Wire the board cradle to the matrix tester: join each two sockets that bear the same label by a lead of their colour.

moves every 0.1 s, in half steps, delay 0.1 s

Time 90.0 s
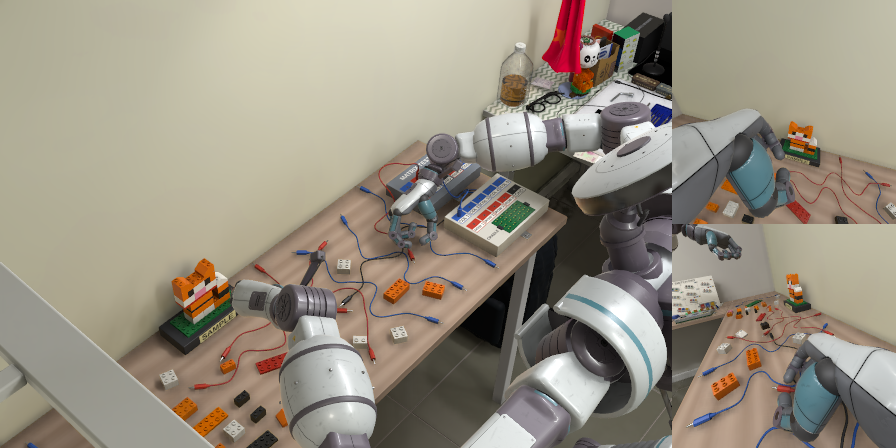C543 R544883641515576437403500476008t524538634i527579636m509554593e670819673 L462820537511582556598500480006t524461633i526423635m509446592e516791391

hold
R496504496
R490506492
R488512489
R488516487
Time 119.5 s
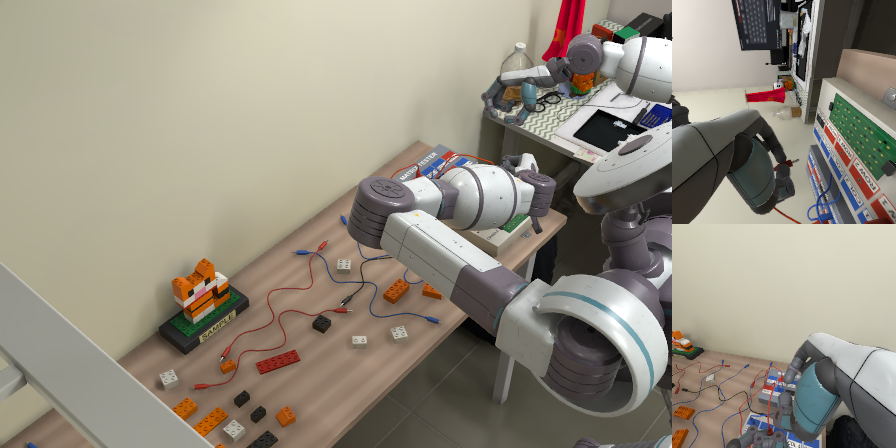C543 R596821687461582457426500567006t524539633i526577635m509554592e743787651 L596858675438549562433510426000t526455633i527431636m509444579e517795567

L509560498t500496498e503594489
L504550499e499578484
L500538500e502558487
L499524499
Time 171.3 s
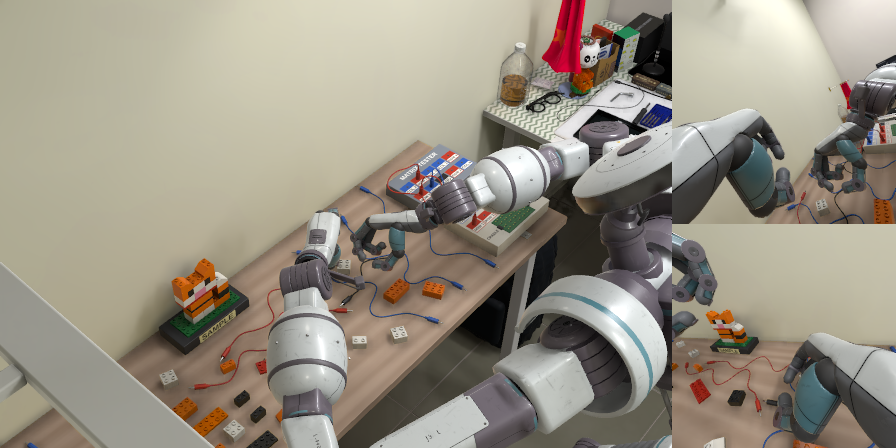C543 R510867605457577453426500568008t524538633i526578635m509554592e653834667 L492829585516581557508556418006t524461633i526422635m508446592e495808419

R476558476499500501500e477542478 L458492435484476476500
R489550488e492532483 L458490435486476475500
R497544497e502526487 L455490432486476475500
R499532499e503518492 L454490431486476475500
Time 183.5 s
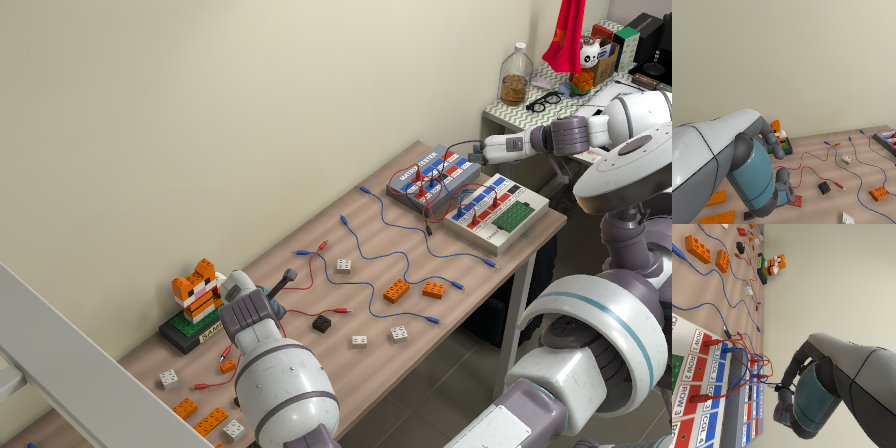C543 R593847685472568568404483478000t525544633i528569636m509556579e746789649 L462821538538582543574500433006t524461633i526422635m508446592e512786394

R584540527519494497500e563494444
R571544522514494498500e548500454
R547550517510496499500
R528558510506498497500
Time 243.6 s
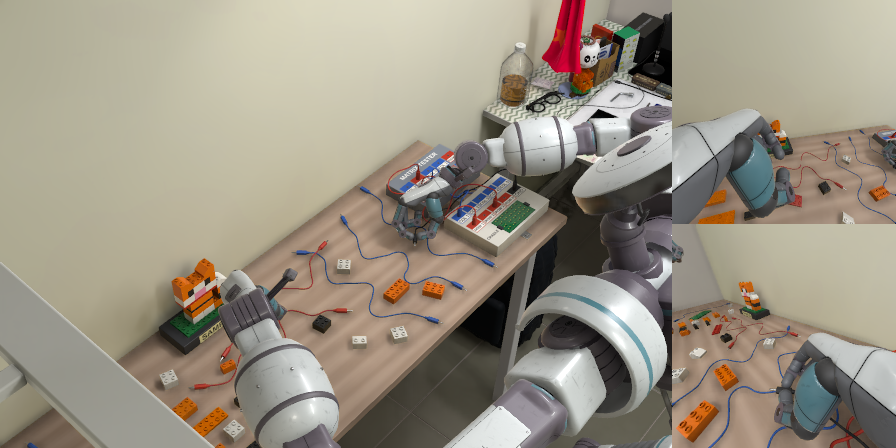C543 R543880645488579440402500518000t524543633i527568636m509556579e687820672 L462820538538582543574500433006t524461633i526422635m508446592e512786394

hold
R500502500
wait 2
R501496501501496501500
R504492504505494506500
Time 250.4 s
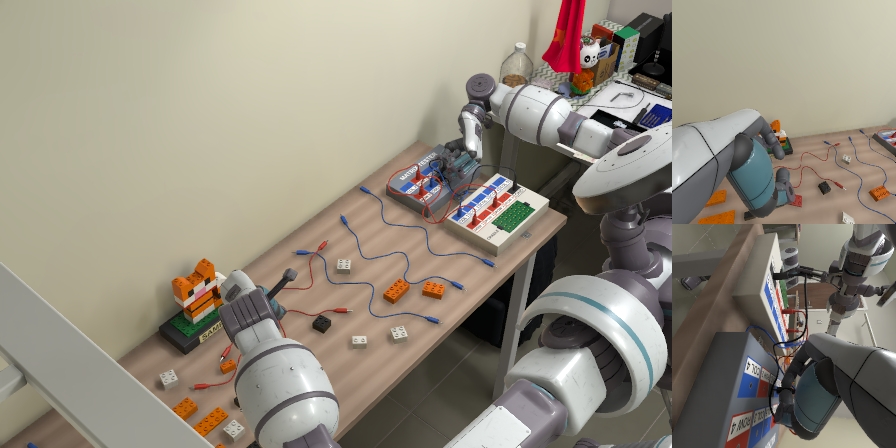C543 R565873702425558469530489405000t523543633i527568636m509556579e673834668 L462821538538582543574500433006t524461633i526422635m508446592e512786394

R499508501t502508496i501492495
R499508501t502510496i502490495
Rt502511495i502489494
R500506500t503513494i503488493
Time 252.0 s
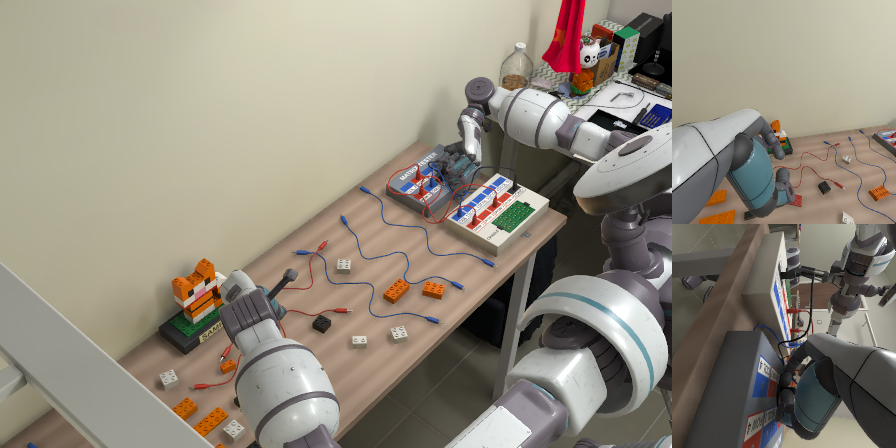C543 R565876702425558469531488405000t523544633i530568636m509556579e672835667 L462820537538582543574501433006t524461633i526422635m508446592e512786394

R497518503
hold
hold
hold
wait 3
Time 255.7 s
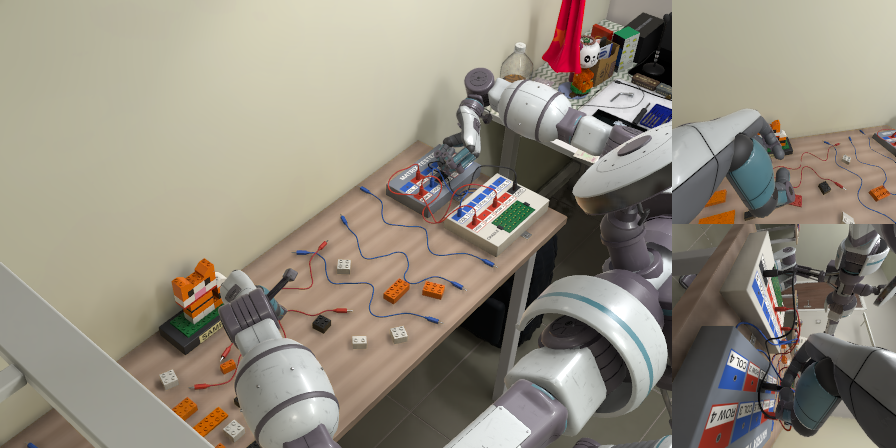C543 R564869702425558469530488405000t524548634i528566636m509554593e672833669 L462820537538582543574500433006t524461633i526422635m508446592e512786394

R499512501t501504497i501495497m500500498
R497514500t501503498m500500497
R499518501m500500497
R499520501t501504499m500500497
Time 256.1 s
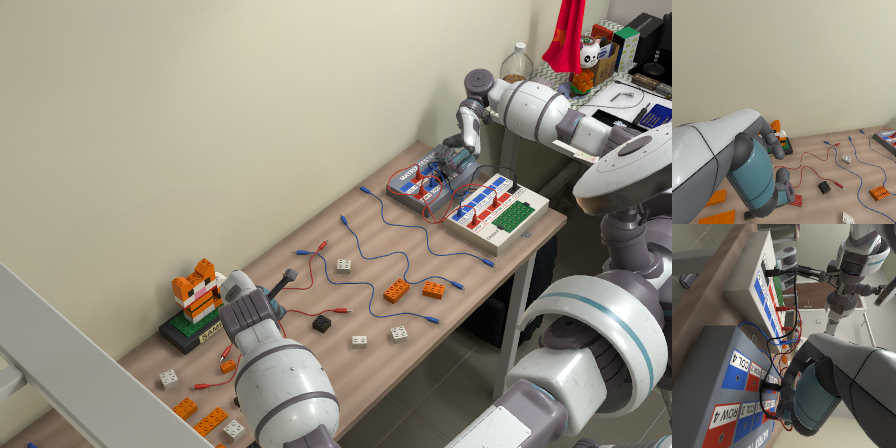C543 R564870702424558469531489405000t524548633i528566635m509554591e672833668 L462820537538582543574500433006t524461633i526422635m508446592e512786394

R499524501i500494498m500500497
R497526503t502503499i500495498
R497528503
R497532503t503504499i501494498
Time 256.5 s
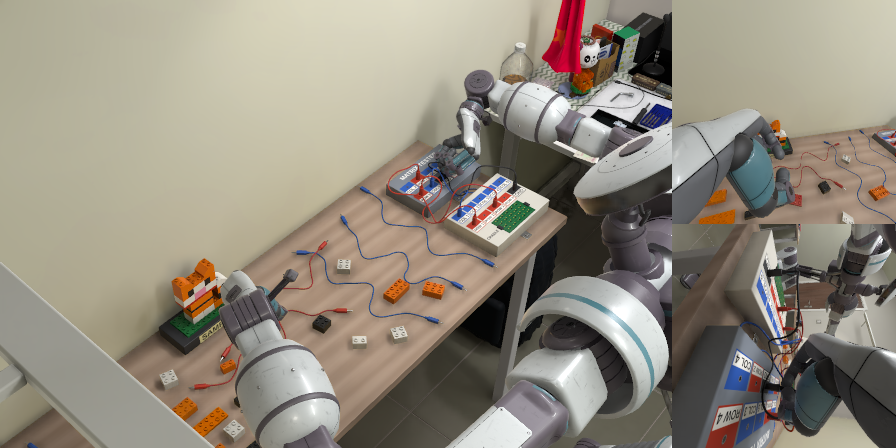C543 R564871702424557469531489405000t522549632i528566635m509554588e671834668 L462820537538582543574501433006t524461633i526422635m508446592e512786394

Rm500500499
hold
Rt503505498i501492497m500500499
hold
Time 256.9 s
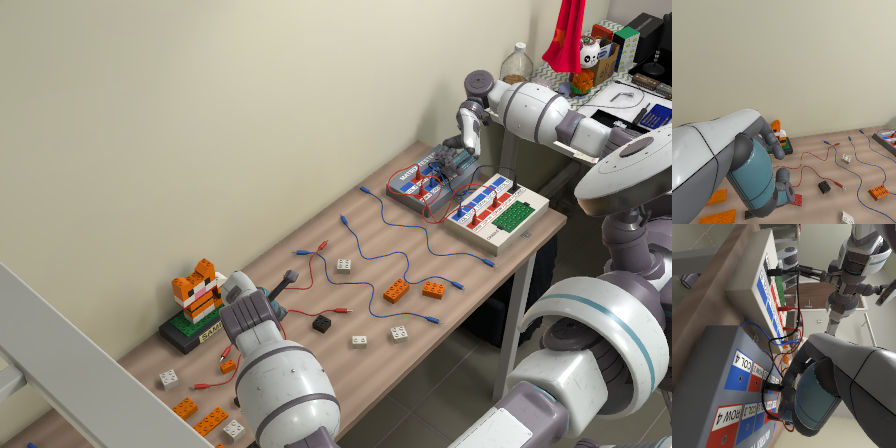C543 R564871702424558469530489405000t522549632i528566635m509554586e671834668 L462820537538582543574501433006t524461633i526422635m508446592e512786394

R497528503t503506498m500500498
R500514503
R503498503t503504499i501494498m500500499e510494502
R501496501t503501500i501498499m500500502
Rt502495501i499506500m500499504
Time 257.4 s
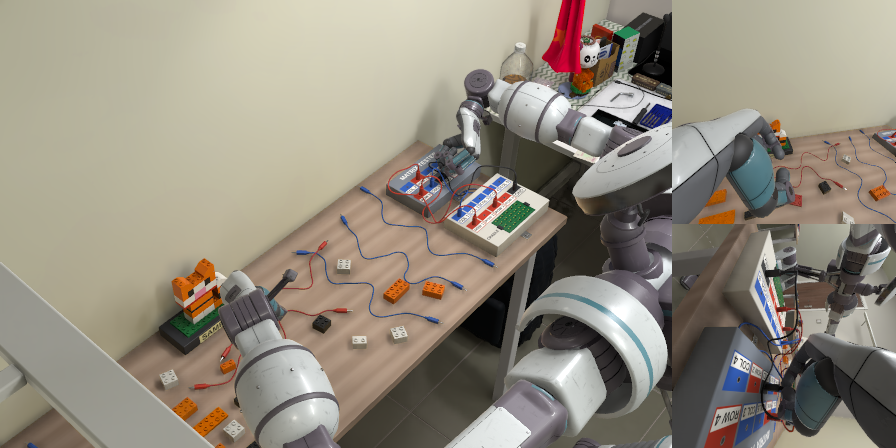C543 R564870702425558469530489405000t522549632i528566635m509554585e673833669 L462821538538582543574500433006t524461633i526422635m508446592e512786394

R500500500499500501500t502491502i498511500m500500507
Rt502491501i498510500
hold
Ri500502500
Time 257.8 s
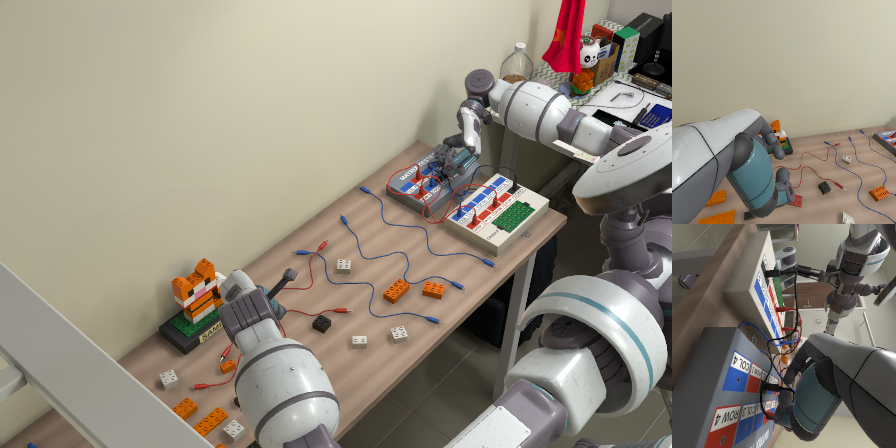C543 R564870702425558469530488405006t524540634i526577635m509554592e673833669 L462820538538582543574500433006t524461633i526422635m508446592e512786394

hold
hold
hold
Rt500501500
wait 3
R504498502 L504504510500498500500t500504500i500497500
R511494503 L507510523500496500500
R518486508 L515520546500494500500
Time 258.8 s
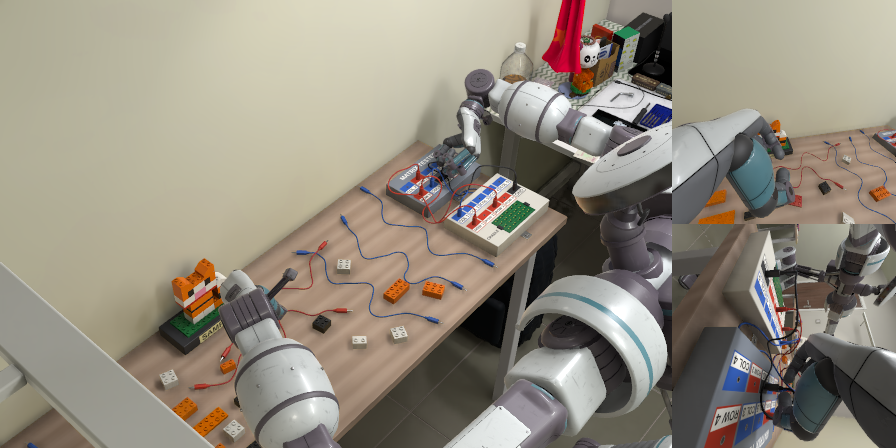C543 R564870702425558469530488405006t524539634i526577635m509554592e673833669 L462821539538582543575500434008t524462633i526421635m508446592e511787395

R526480511 L522528566501490499500
R530470513 L527532581501488499500
R532462514499502499500 L528532585501486499500
R529454511496504496500 L531530591503484500500e457540560
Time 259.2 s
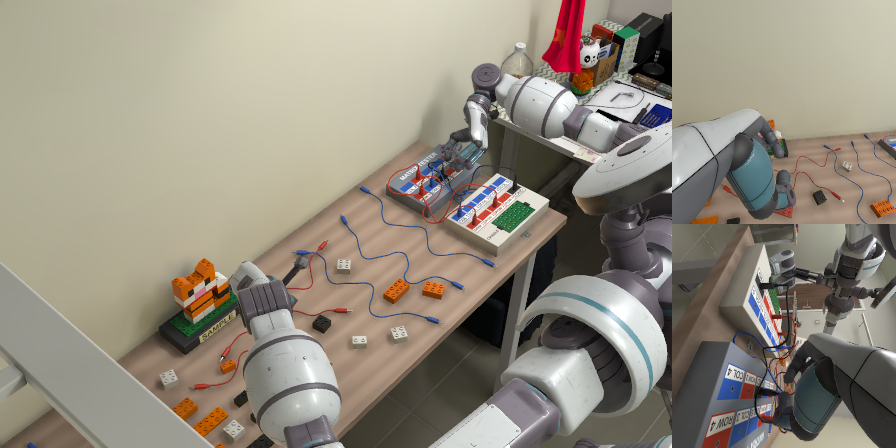C543 R570864704424558469530488405006t524539634i526577635m509554592e678830669 L466827553535581546580500439011t524464633i526419635m508446592e504795404

R525454507492510494500 L532530595501484501500e454542571
R517458504486516491500 L534528598501484501500e453546577
R511470501481520488500 L534532598501484499500
R506472497478524485500 L533530599503484500500
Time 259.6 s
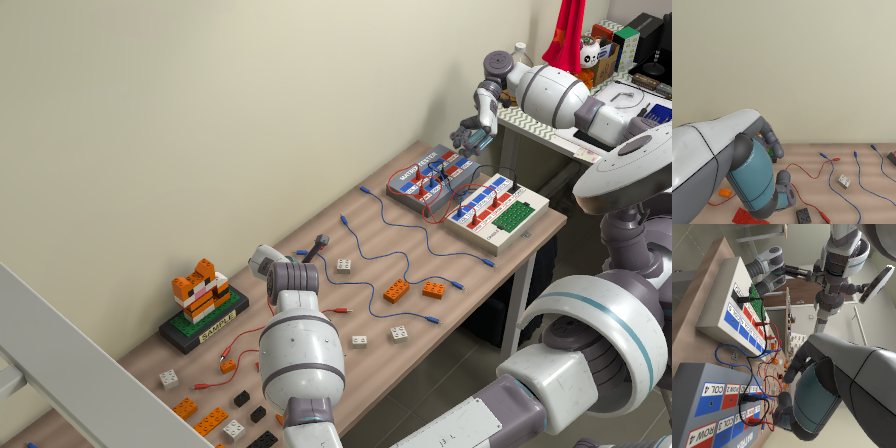C543 R575855706425560471520480404006t524539634i526577635m509554592e684827670 L473833573530581551586500449011t524464633i526419635m508446592e494805420

R504476496477526483500e536490498 L532528598503484500500
R506476495478526485500e540488496 L532528595501484501500
R506476495477526486500e541490495 L531528591500484500500
R506478495477526486500 L532530592500484500500
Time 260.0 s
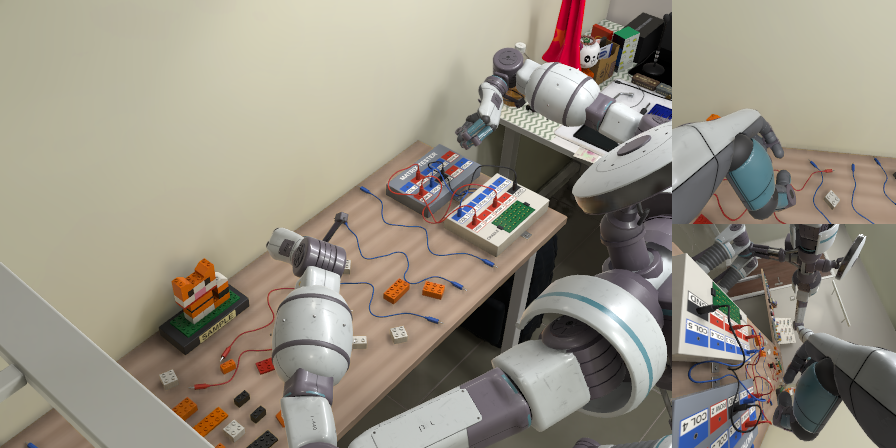C543 R576850705428565475499463407006t524539634i526577635m509554592e692825669 L479839594524580555591501459011t524464633i526419635m508446592e487816441

R505478493480524486500 L532530595503484500500
R505478493480526486500 L533530599503484500500e490550614
R507478493478526485500 L532534598501484501500e495544614
R509478492478526485500 L533534597500484500500e502546616
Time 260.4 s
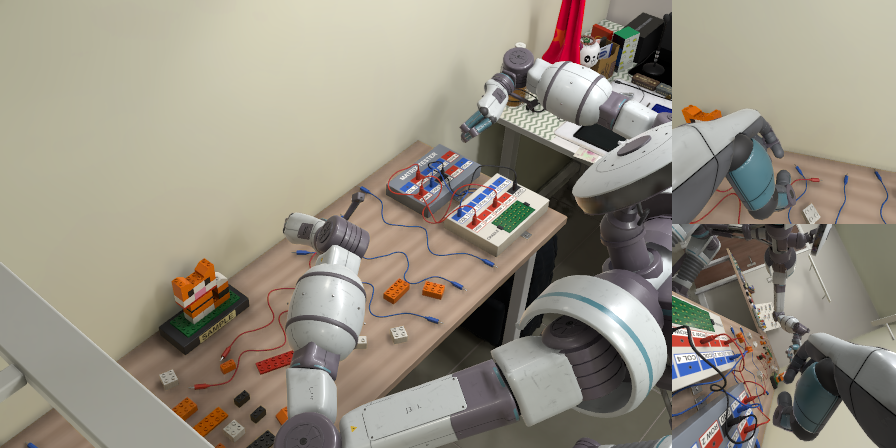C543 R577846704431569478477451416006t524539634i526578635m509554592e700823668 L486845614519579559595500469011t524464633i526419635m508446592e485827464

R509478492477526486500 L533536597500484500500e511546617
R510480491477526486500 L533536594503484500500e515542610
R510478491478526485500 L529536589503486500500
R510480491478528485500 L531540588500486500500
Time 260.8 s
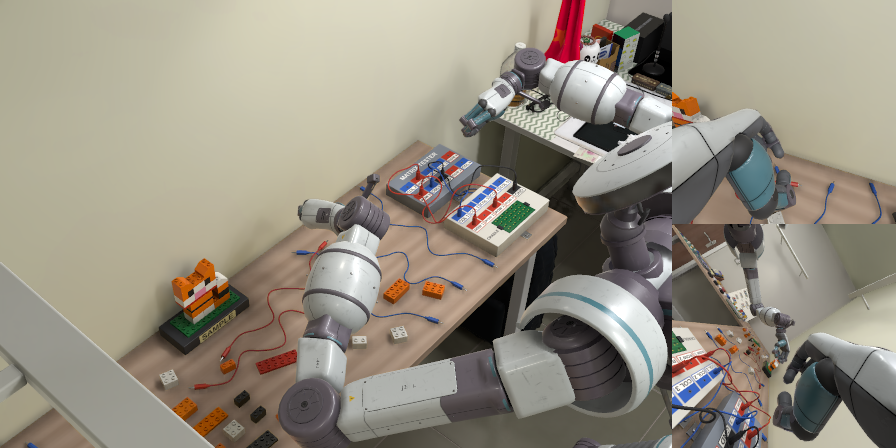C543 R579841702435573479456442431006t524539634i526578635m509554592e710818666 L492852634512578562598500480011t524464633i526419635m508446592e488836488

R509480489478528485500 L531542591501484501500e532536608
R510482491478526485500 L532548592501484501500e537534604
R510482491480524486500 L531556588503484500500e542532597
R512482489480524486500 L527560581501484499500e545532589
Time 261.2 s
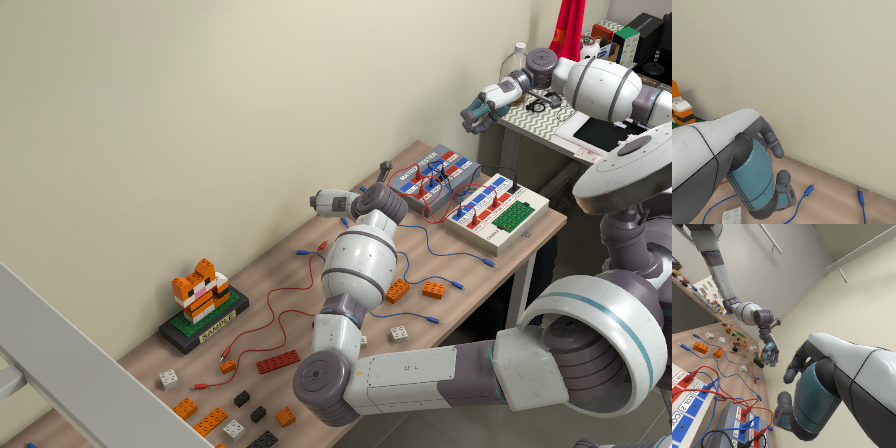C543 R581837700441578479437439452006t524539634i526578635m509554592e719812664 L498861654506577563600500490011t524464633i526419635m508446592e496843509

R512482489478526485500 L523564571500486500500e546532575
R513482488478526485500 L517562552501488501500e540530553
R513482488478526485500 L511560533501492501500e529526533
R513484488478528485500 L505554514e519522512
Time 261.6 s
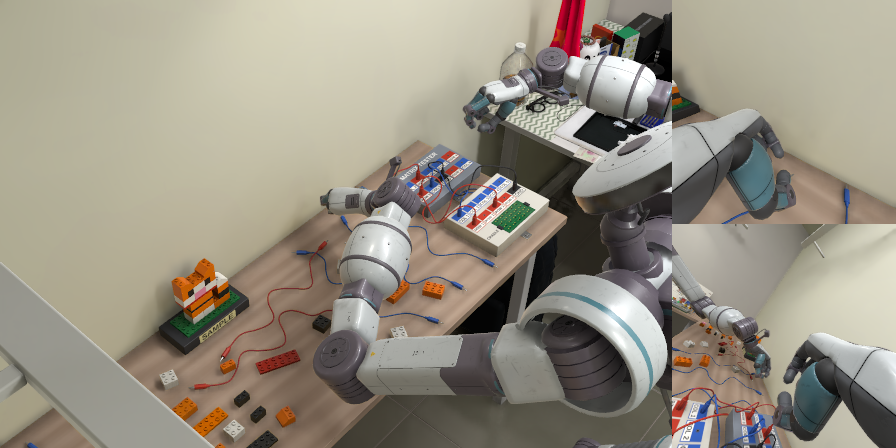C543 R584834698446581477423441474006t524539634i526578635m509554592e727804661 L503874667500577564600500500011t524464633i526419635m508446592e504849522

R512484486478528485500 L501546504e514518501
R512484489480526486500 L499532501e509514498
R512486489481524485500 L500520500e504508499
R513488488480524483500 L500510500
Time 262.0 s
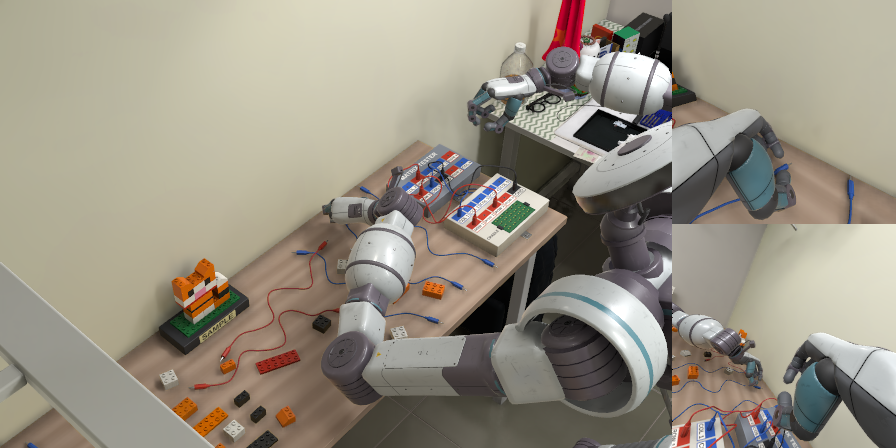C543 R587831695450583474414448499006t524539634i526578635m509554592e733797658 L503882668500577564600500500011t524464633i526419635m508446592e506852522

R513484488478526485500 L500502500
R515486487478526485500
R516486488478526485500
R513486488478526482500
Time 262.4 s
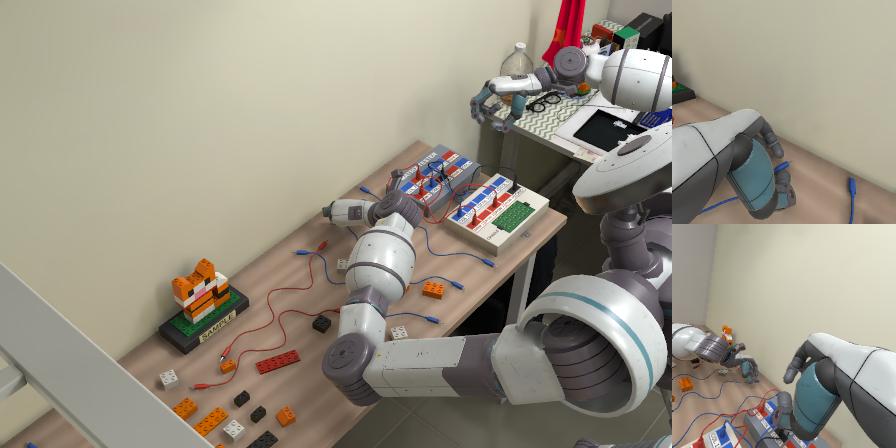C543 R590828692455584470411460523006t524539634i526578635m509554592e739792655 L503883668500577564600500500011t524464633i526419635m508446592e506852522

R513486488478526482500
R513486488477526483500
R515486489478528485500
R513486491480526483500
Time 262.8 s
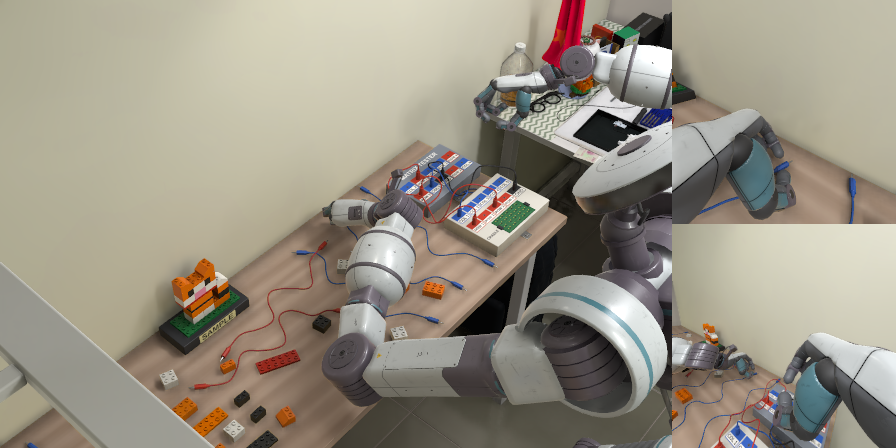C543 R593825690459584464414477545006t524539634i526578635m509554592e742788652 L503883668500577564600500500011t524464633i526419635m508446592e506852522

R512486492481524485500
R509486492481522485500
R510486493482522486500
R506490495488516489500
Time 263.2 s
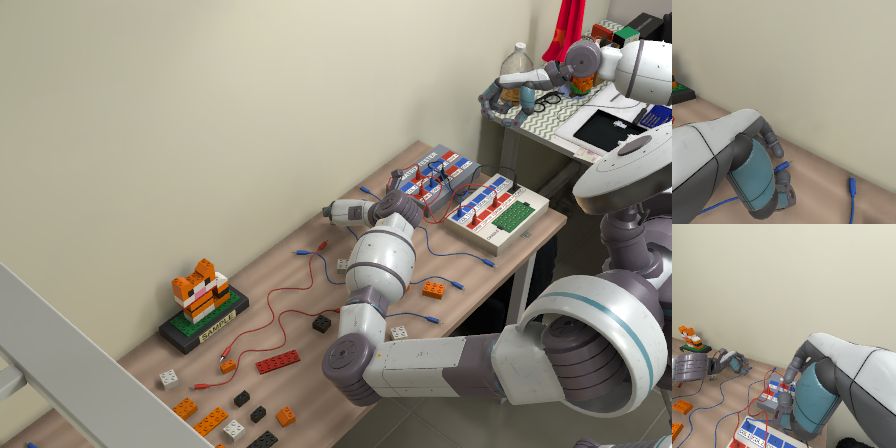C543 R595822688461582459422493562006t524539634i526578635m509554592e743786651 L503883668500577564600500500011t524464633i526419635m508446592e506852522

R504494496492510494500
hold
hold
hold
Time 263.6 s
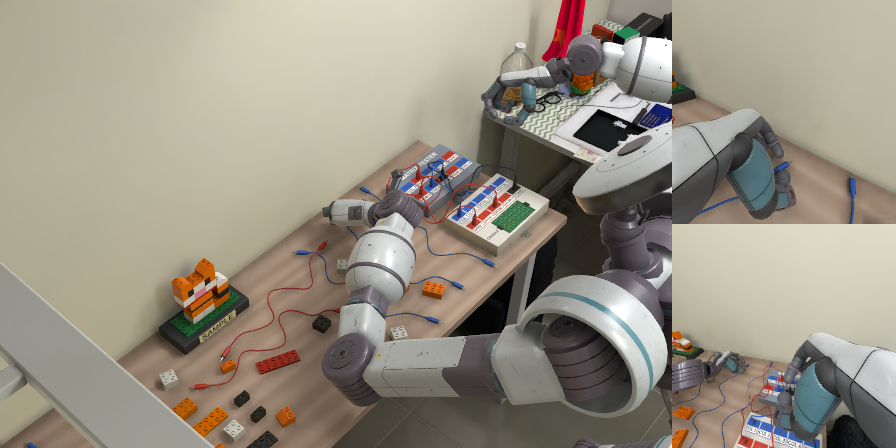C543 R596820687461582458426500567006t524539634i526578635m509554592e743786651 L503883668500577564600500500011t524464633i526419635m508446592e506852522

L497504503
L493508504
L488516508500502500500
L487520509
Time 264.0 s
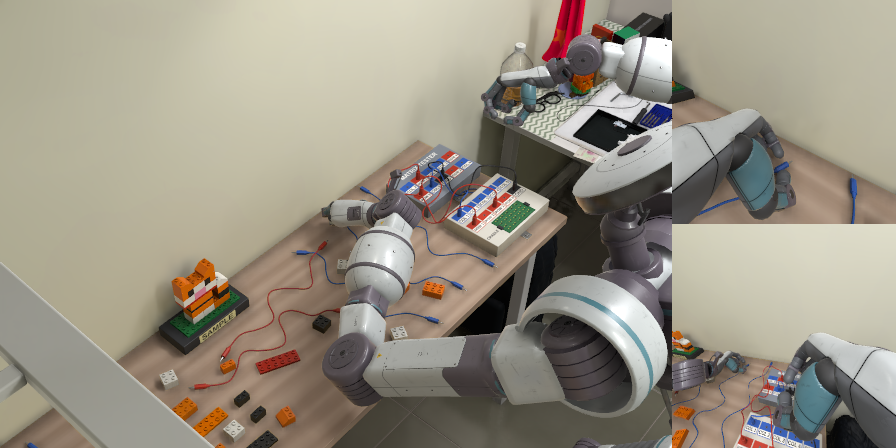C543 R596820687461582458426499567006t524539634i526578635m509554592e743786651 L502884669500577564600500500011t524464633i526419635m508446592e506852522

L491522508500502500500
L494520505
L497518503
L500514500
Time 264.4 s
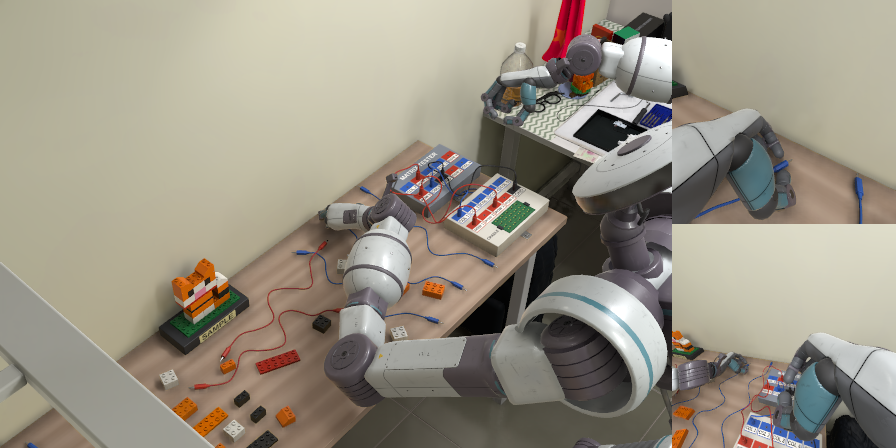C543 R596821687461582458426499567006t524539634i526578635m509554592e743786651 L500889671501577564600500499011t524464633i526419635m508446592e507854522

L500512500
L500508500
Lt500500501e496496498
hold
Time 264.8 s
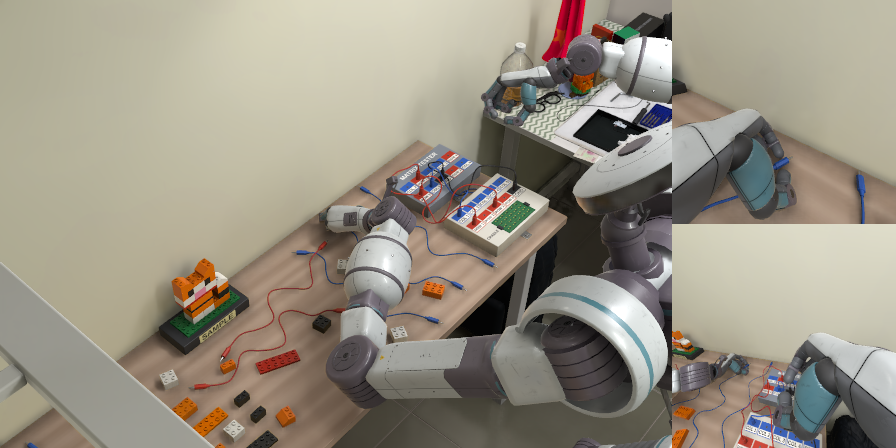C543 R596820687461582458426499567006t524539634i526578635m509554592e743786651 L501890670501576564600500499011t525464632i526419635m508446592e507854522

hold
Lt499501501
Lt499500501i500502500
L497506500500498500500t499496500i500505500
L497506497500496500500
Li500505500
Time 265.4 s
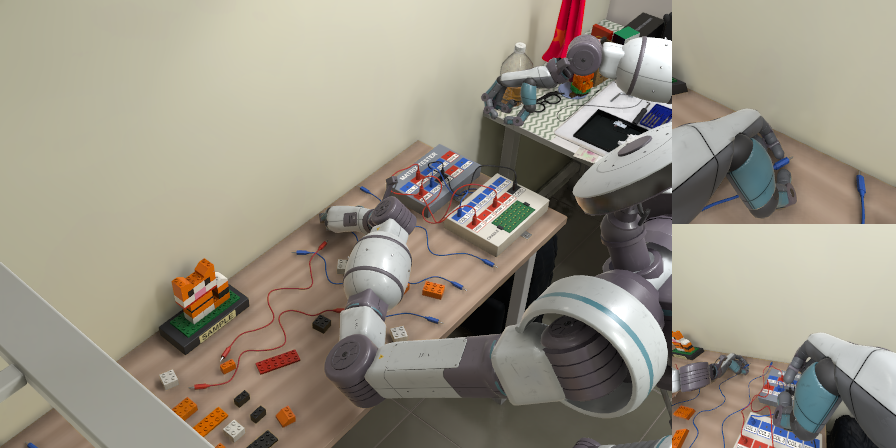C543 R596820687461582458426499567006t524539634i526578635m509554592e743786651 L501890670500576565600500500006t525462633i526423635m508446592e507854522

Li501505500
Lt499498500i501505500
Lt499497500i501505500
Li500505500
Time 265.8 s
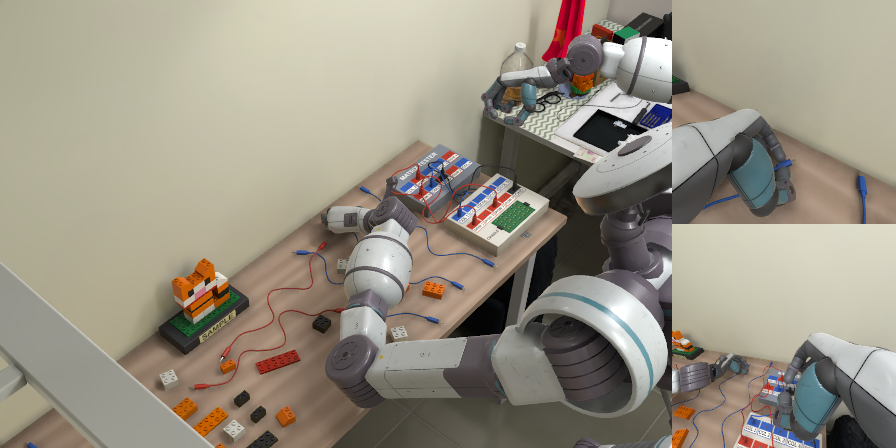C543 R596820687461582458426499567006t524539634i526578635m509554592e743786651 L501890670500576565600500500001t526460633i527429635m508446592e507854522

Lt498496500i500505500
Lt499500500i500501499
Lt499498499i500501498m500500498
Lt500496498i501503497m501500496
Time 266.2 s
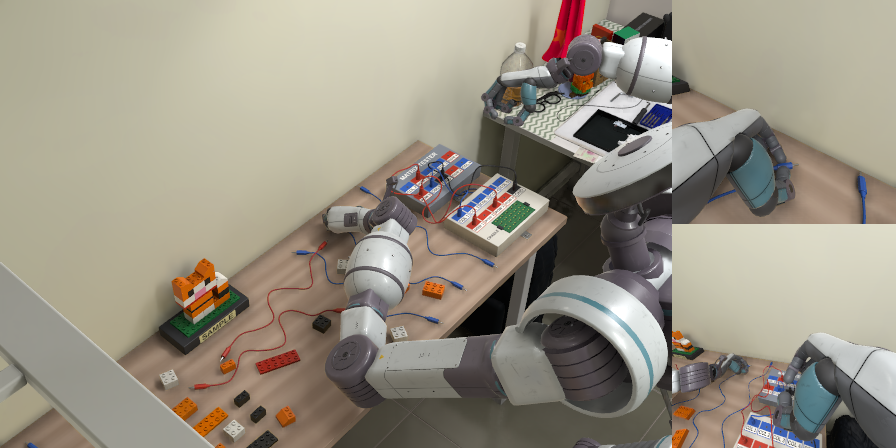C543 R596820687461582458426499567006t524539634i526578635m509554592e743786651 L501890670500576565600500500000t526459633i527431635m508446592e507854522

Lt499496498
Lt499495499i501504499m500500496
Lm500500496
Lm500500496
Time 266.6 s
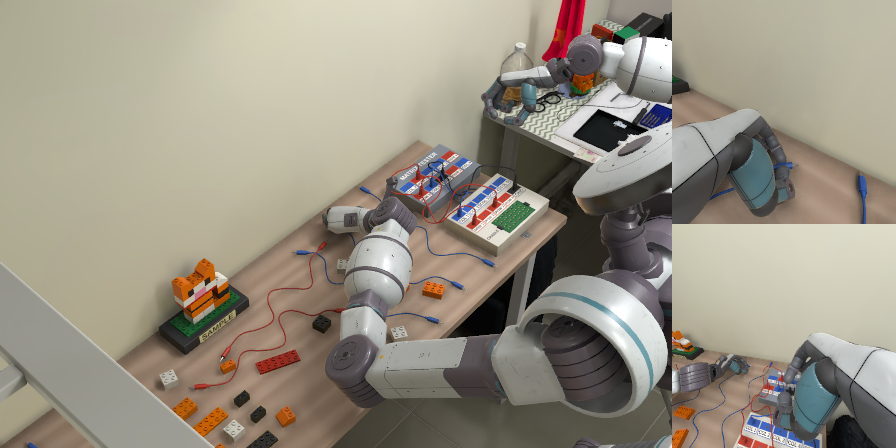C543 R596820687461582458426499567006t524539634i526578635m509554592e743786651 L501890670500576565600500500000t526457632i528432635m509446586e507854522

Lt499495499i500505498m500500496
Lm500500496
Lm500500496
hold
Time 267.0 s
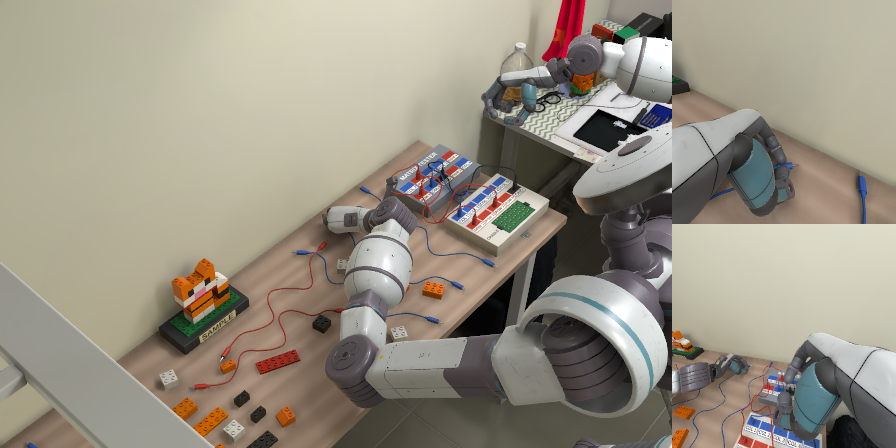C543 R596820687461582458426499567006t524539634i526578635m509554592e743786651 L501890670500576565600500500000t525457633i527432635m509446581e507854522

Lm500499498
L497504500t500493497i501506497
L497500500t500491496i502508496m500499499
L497496500
L500486500
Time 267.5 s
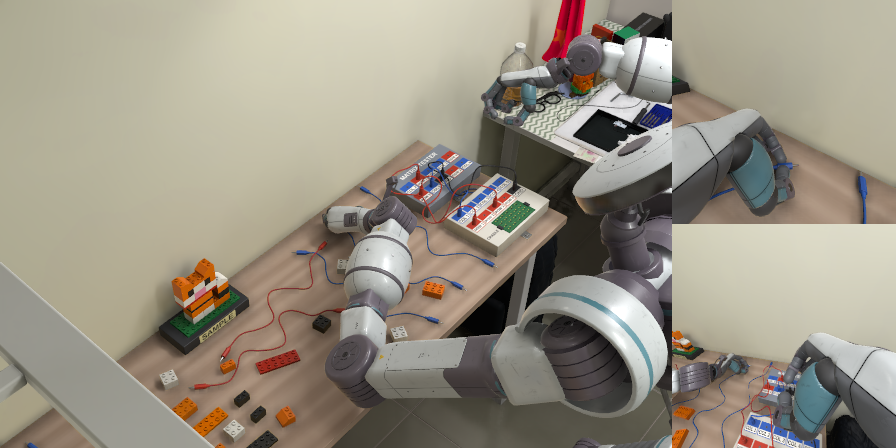C543 R596821687461582457426499567006t524539634i526578635m509554592e743786651 L500890670500577564600500501000t525457633i528432635m509444579e507854522

L500478500t500493498i500506497
L500470500t500496499i500504498m500500499
L500468500e491484502
L500468500t501496498e490482504
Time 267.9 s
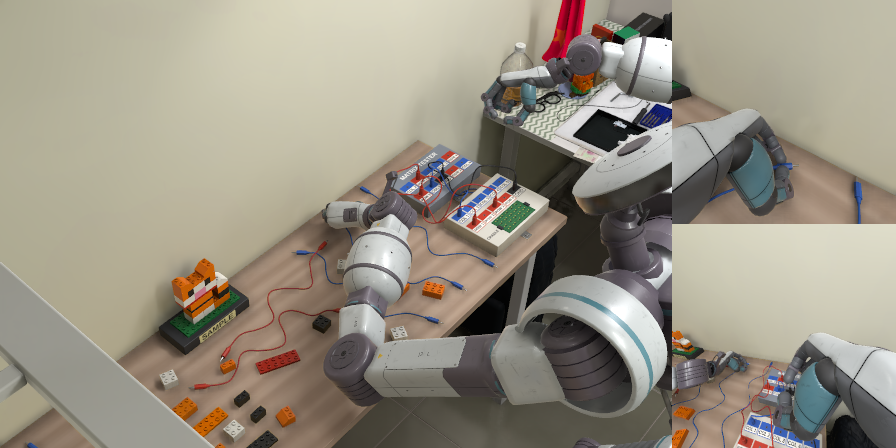C543 R596820687461582458426499567006t524539634i526578635m509554592e743786651 L500884670500576564600500501000t524457633i528432636m509444578e506852523

L500474500
L500486500
hold
hold
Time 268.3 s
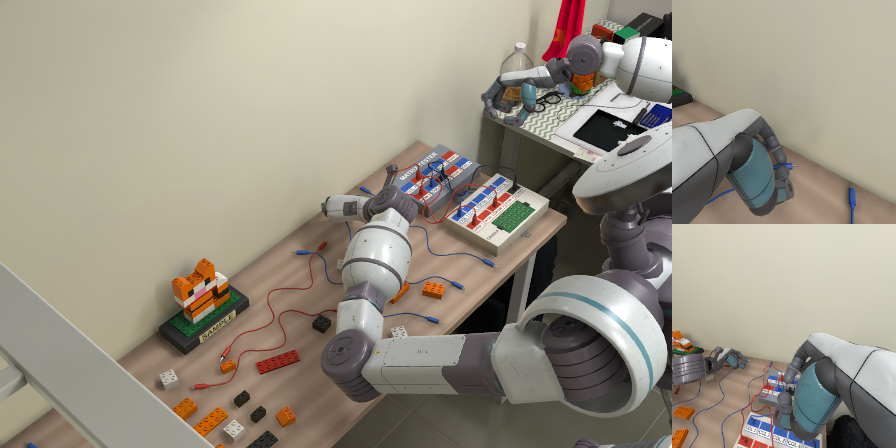C543 R596820687461582458426499567006t524539634i526578635m509554592e743786651 L500880670500576564600500501000t524457633i528432636m509444578e505850523

hold
L503496500500504503500
L503492500501508507500
L504484502501512513500
L504478502500518518500
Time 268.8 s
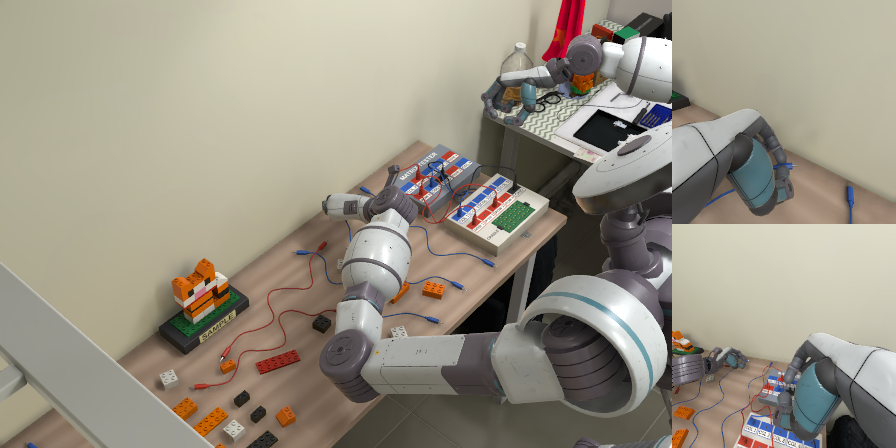C543 R596820687461582457426499567006t524539634i526578635m509554592e743786651 L501879670499576565600505495000t524457633i528432636m509444578e504849522

L505472503501522526500
L505470503501526528500t501495498m500500501e475474482
L508468503501528528500t501496498e474470480
L507466505501528528500t501495498e476470479
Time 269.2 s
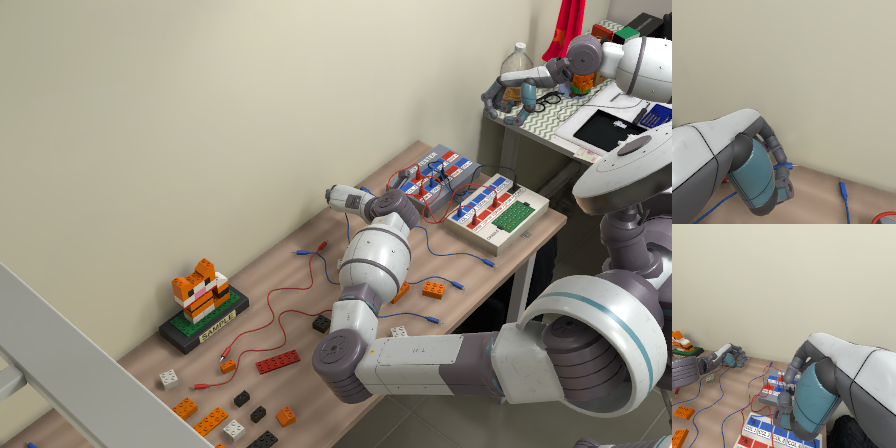C543 R596820687461582457426499567006t524539634i526578635m509554592e743786651 L502872671496576565594525478000t525457633i528432636m509444579e499844518

L510468505501528528500i501505497e478474482
L510470505501526528500t501496498i500504498e478474482
L510470505501526528500t501495498i500505498
L511468506503528527500t501496498i500504498m500500499
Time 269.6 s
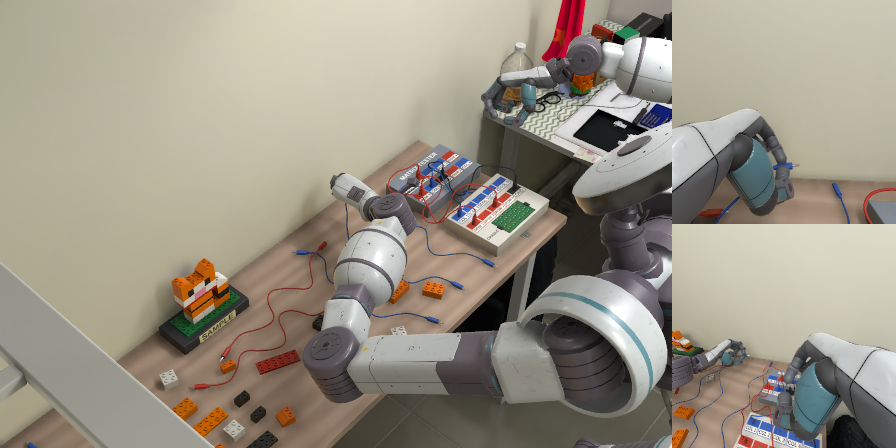C543 R596821687461582457426499567006t524539634i526578635m509554592e743786651 L504866672492574567581544461000t525457633i527432636m509444579e495839515

L512470505503528527500t501495498i501504498
L514470506501528528500i501505497
L516472509501528528500i501504498e483466493
L516474509500526527500i501505497
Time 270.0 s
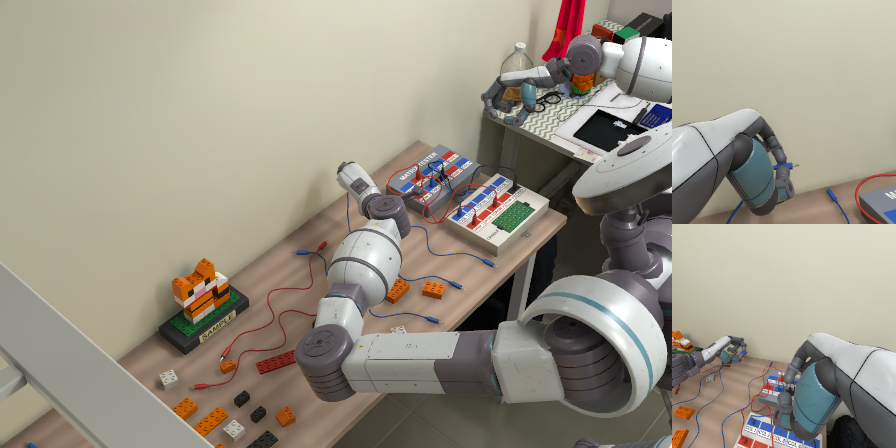C543 R596820687461582458426499567006t524539634i526578635m509554592e743786651 L507860674491572569561559447000t525457633i527432636m509444578e492833512

L516474509500526527500t501493497i501506497
L516474509501528528500t501494497i501505497
L518474511501528528500t501493497i501506497
L521476511503528527500i501507497e489468499
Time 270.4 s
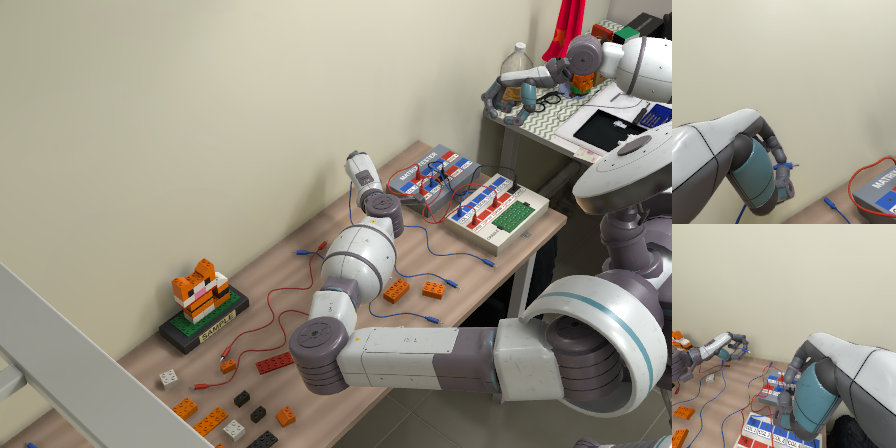C543 R596821687461582457426499567006t524539634i526578635m509554592e743786651 L511854676489570571536569437000t525457633i527432636m509444578e489827512

L521478511503528527500t501492496i501508496
L521480511500528527500t502491496i502509495
L522480513500528527500
L523482514501528528500
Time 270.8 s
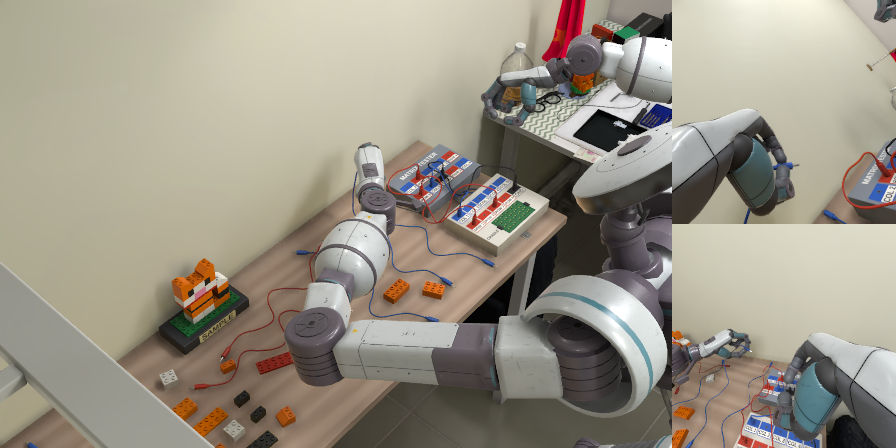C543 R596820687461582458426499567006t524539634i526578635m509554592e743786651 L515849679490567574508574434000t525457633i528432636m509444578e487820512

L525486515501526528500
L525484515501526528500
L526488514500528527500t501492497i501507496
L526492514500528527500t501491496i501508495
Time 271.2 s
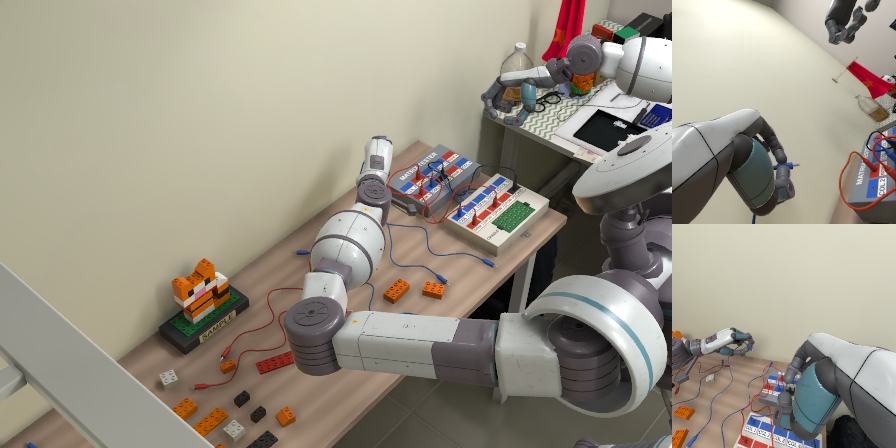C543 R596821687461582458426499567006t524539634i526578635m509554592e743786651 L520847682491564576479573435000t525457633i528432636m509444578e487816515

L527492516501528528500
L527492518501528528500
L529496517500526527500
L527498516500526527500
